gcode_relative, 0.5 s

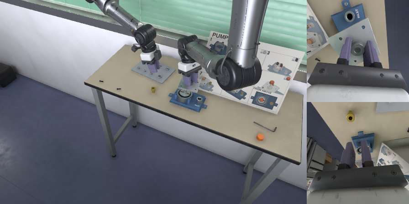R -8 -90 150, -8 24 -97, -97 -25 2, 17. L -60 88 135, 8 26 -96, 97 -23 1, 29. Base. Camera 624 460 798, -51 -45 -73, -66 75 0

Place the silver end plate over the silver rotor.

T2 G91 G1 X2.7 Y-13.9 Z-15.8 A1.0 B0.4 C-5.7 S0.0
